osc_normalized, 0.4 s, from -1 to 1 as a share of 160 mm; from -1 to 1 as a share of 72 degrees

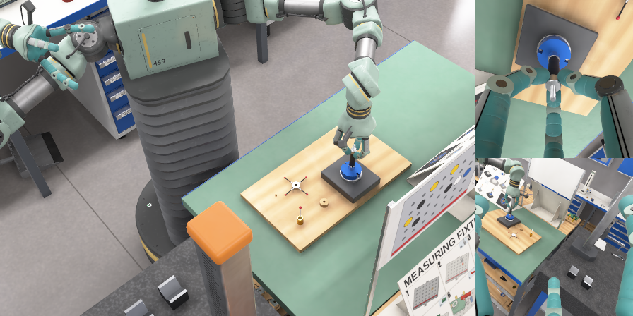R 266 -255 483, 65 75 -7, 74 -65 -17, 142, tips 0 -82 147, 71 41 147, -71 41 147. L 535 374 149, 0 0 -100, -33 -94 0, 13, tips 0 14 146, 13 -7 146, -12 -7 146. Base. Camera 1440 -166 1370, -62 15 -77, 31 95 -7

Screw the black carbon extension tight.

[0.000, 0.000, 0.000, 0.000, 0.000, 0.000, -1.00, 0.000, 0.000, 0.000, 0.000, 0.000, 0.000, 0.000, 0.000, 0.000, -0.004, -0.004, -0.003, 0.000, 0.001, -0.496, 1.00, 0.000, 0.044, 0.020, 0.042, -0.038, 0.028, -0.054, -0.023, 0.032, 0.000, 0.000, 0.000]
